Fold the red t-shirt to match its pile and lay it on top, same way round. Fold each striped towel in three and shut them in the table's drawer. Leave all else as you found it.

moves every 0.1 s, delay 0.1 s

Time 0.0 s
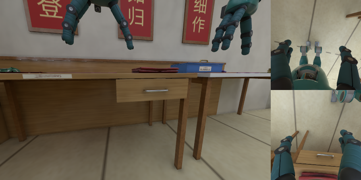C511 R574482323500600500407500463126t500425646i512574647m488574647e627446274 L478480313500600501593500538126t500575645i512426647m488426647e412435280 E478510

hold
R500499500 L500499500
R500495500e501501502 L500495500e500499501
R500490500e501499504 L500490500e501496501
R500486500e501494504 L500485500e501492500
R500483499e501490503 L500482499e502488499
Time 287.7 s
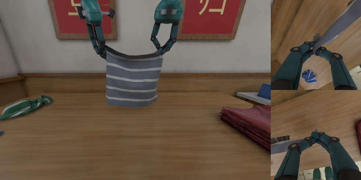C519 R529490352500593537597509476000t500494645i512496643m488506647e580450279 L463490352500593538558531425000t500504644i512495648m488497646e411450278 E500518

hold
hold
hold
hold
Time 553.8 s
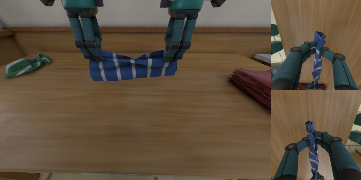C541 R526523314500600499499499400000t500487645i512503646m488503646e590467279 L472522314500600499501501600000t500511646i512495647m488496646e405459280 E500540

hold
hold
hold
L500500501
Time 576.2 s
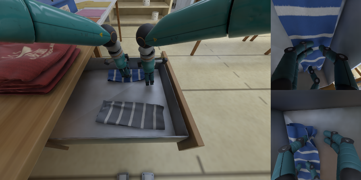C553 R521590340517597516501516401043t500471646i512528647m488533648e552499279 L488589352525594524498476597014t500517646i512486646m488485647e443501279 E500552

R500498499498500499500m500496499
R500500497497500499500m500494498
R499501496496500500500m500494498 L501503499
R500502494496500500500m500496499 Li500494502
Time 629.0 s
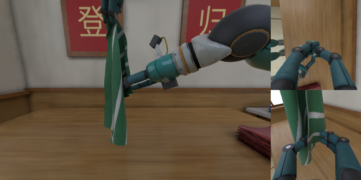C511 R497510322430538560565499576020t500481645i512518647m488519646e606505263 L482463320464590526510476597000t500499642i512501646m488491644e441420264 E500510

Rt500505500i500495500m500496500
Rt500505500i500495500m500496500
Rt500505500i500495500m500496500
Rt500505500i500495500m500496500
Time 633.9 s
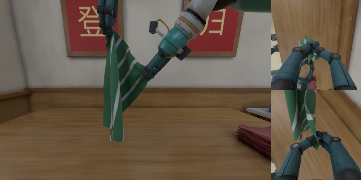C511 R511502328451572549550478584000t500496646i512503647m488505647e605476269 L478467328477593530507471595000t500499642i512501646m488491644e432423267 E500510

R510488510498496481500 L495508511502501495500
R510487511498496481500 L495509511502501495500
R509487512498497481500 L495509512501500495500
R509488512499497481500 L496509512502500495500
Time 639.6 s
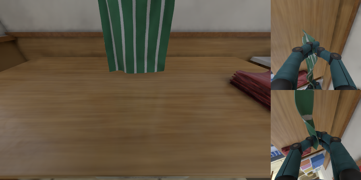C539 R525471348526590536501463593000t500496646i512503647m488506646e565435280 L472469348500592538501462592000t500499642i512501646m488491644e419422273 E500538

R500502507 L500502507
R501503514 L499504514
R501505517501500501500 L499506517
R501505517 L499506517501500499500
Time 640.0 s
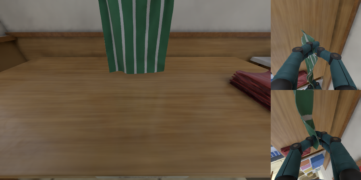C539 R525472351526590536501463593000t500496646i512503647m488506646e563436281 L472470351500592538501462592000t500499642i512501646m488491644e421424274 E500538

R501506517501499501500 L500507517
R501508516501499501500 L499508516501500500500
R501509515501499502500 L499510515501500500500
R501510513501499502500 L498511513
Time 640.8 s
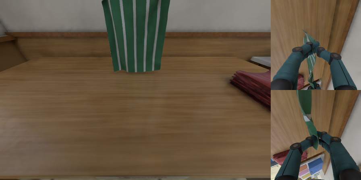C539 R526479362522590539501460592000t500496646i512503647m488506646e559441283 L471478362500591540501460591000t500499642i512502645m488491644e426431279 E500538

R501520488498500500500 L499518489498500499500
R501521483498500500500 L500520484498500499500
R501521481498500500500 L500522481498500500500
R500520481498500500500 L500520480498500500500e489498496
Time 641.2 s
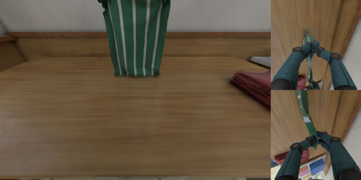C539 R526487357522590537500462592000t500496646i512503647m488506646e565445283 L471486358501592539501461592000t500499642i512502645m488491644e422432279 E500538

R501520480498500500500 L500520480498499500500
R501519480498500501500 L500518480
R501520479498500500500 L500520478498500500500
R501518478498500500500 L500518478497500499500
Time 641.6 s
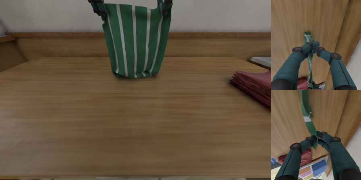C539 R526496349521591535500464593000t500496646i512503647m488506646e572448283 L471495350500593537500463593000t500499642i512501646m488491644e417432277 E500538

R500517476498500500500 L500518477
R501518475498500500500 L500518475498500500500
R501519475497500500500 L500518474498500500500
R501518475 L500518475498500500500
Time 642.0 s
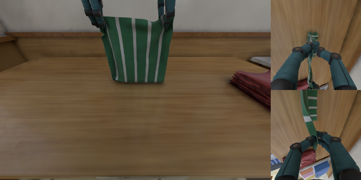C539 R526504339521592534500466594000t500496646i512503647m488506646e578451282 L471503340500594534500466594000t500499642i512502646m488491644e413433276 E500538

R500517475498500500500 L500518475498500500500
R501518475498500500500 L500518475498500500500
R501518475498501500500 L500518475498500499500
R501518476498500500500 L500518476498500499500e496500499
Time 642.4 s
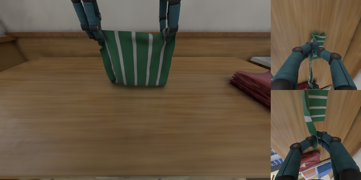C539 R526512328521593531500468595000t500496646i512503647m488506646e582454281 L471511329500595532500468595000t500499642i512502646m488491644e409433275 E500538

R500518477498500500500 L500518476498500500500
R501519477498500500500 L500518477498500500500
R501517477498500500500 L500517477
R500517478 L500518477498500500500
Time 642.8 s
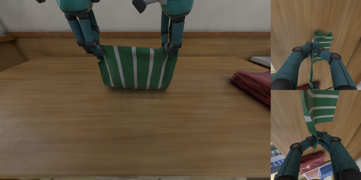C539 R526519318521593529501470595000t500496646i512503647m488506646e585458281 L471518318500596530500470596000t500499642i512502646m488491644e407434274 E500538

R500518478498500500500 L500518478
R500517479 L500517479498500500500
R501516480498500500500 L500516479
R501515479 L500515479
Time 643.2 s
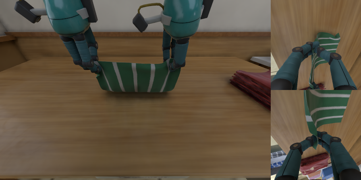C539 R526527308521594527500472596000t500496646i512503647m488506646e586461281 L471526309500596527500473596000t500499642i512502646m488491644e406436275 E500538

R500514480 L500514481499500500500
R500513481499500500500 L500513481498500500500e502504502
R501512482498500500500 L500512481e502503502
R501511482 L500511482499500499500e501504501
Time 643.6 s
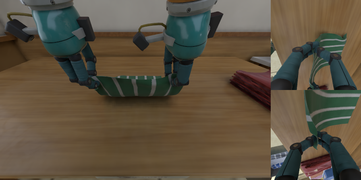C539 R526533300521594526500474597000t500496646i512503647m488506646e586465281 L471532300500597526501474597000t500499642i512502646m488491644e407439276 E500538

R500510483 L500510483
R500508484499500500500 L500509484499500500500
R500508485497500500500 L500508485497500500500
R500507486496500499500 L500507486496500500500
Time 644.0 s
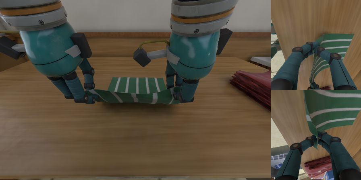C539 R526538292521595524500475597000t500496646i512503647m488506646e586468281 L471537293500597525500475597000t500499642i512502646m488491644e407441277 E500538

R500506487496500499500 L500505487497500500500
R501505488497500500500 L500505487497500500500
R501504489497500500500 L500504489497500500500
R501503490497501500500 L500503491497500500500
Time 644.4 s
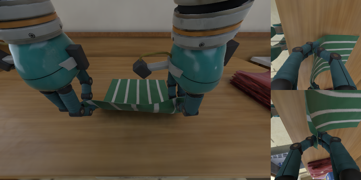C539 R526540286521596519500480598000t500496646i512503647m488506646e586471281 L471540287500598520501480598000t500499642i512502646m488491644e407443278 E500538

R500502494 L500502494
hold
hold
hold
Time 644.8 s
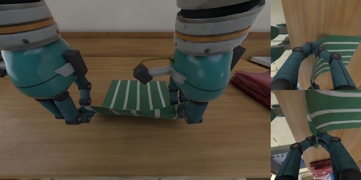C539 R526541283521596517501483599000t500496646i512503647m488506646e586471281 L471541284500598518501482598000t500499642i512502646m488491644e407444278 E500538

hold
hold
R500499499 L500499499
R500498498 L500498499
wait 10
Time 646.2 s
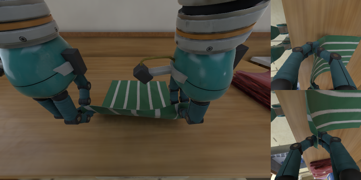C539 R526541283521596517501483599000t500496646i512503647m488506646e586471281 L471540284500598518501482598000t500499642i512502646m488491644e407443278 E500538

R501500504498499500500 L501500503498500499500
R501500508497499501500 L501500507497500499500
R501500511496500501500 L501501511496500500500
R502501512495500501500 L502501513495500500500e504499501
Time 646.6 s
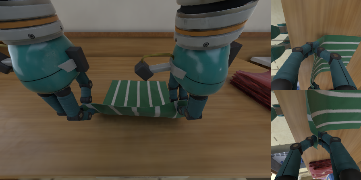C539 R526541285520597514500486599000t500496646i512503647m488506646e587471280 L471540286500599515501485599000t500499642i512502646m488491644e407443278 E500538

R502502514494500501500 L503501515494500500500e504500502
R502503515493500501500 L502502517493500499500e503503502
R502504516492500501500 L502504517492500499500
R502503517492500501500 L502504517492500500500
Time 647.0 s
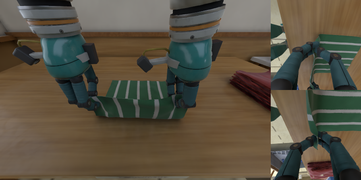C539 R527542291519598504501495600000t500496646i512503647m488505646e588471280 L472541292501600505500495600000t500499642i512502645m488491644e408444278 E500538

R502505516492500501500 L503505517492500500500
R502507516491500500500 L503506517492500500500
R502509516491499500500 L503508517492500500500
R502510515492499500500 L503510517491500499500
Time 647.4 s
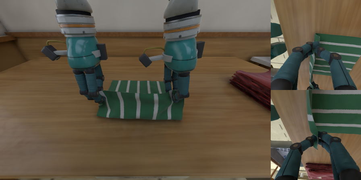C539 R528544298518598491501509600000t500496646i512503647m488506646e587473280 L473543299500600493500507600000t500499642i512502645m488491644e411448281 E500538

R502511514492500501500 L502511515492500499500
R501511513492501501500 L501511514492500500500
R501512512493501502500 L502512513493500500500
R500513511494501503500 L502513512493500500500
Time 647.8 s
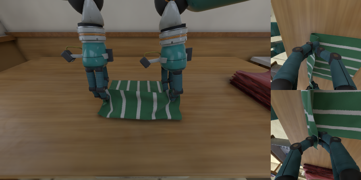C539 R529549303516597479501521598000t500496645i512503647m488506647e584476281 L474548305500598480501520598000t500499642i512502645m488491644e415456283 E500538

R501513510494501503500 L501514510494500500500
R501511508495500503500 L501513509495500500500
R500510506496500502500 L500512507496500500500
R500508505497500501500 L500510505497500500500
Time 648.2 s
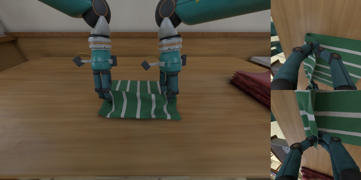C539 R530554307511595471500529596000t500497645i512503647m488506647e581480281 L475554309500596471501529596000t500499642i512502645m488491644e421464285 E500538

R500505503 L500505503498500500500
hold
hold
hold
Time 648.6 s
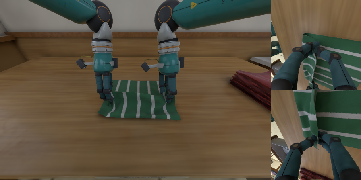C539 R530556308511595469500531595000t500497645i512503647m488506647e579482281 L475555310500595469501531595000t500499642i512502645m488491644e423467286 E500538

hold
hold
L499501500
hold
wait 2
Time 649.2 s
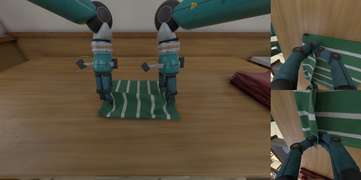C539 R530556308511595469500531595000t500497645i512503647m488506647e579482281 L474556310500595469501531595000t500499642i512502645m488491644e423467286 E500538

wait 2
Rt500523485i500481489m500481490 Lt500484489i500515490m500511495
Rt500509493i500494495m500493495 Lt500498497i500502497m500503499
Rt500491499i500509499m500507499 Lt500514502i500486500m500495502
Rt500485500i500515500m500512500 Lt500520504m500491503
Rt500483501i500516501m500514501 Lt500523505i500481502m500491503
Rm500510501 Lt500526506i500475504
Rt500496500i500504500m500504500 Lt500522504i500476503m500498500
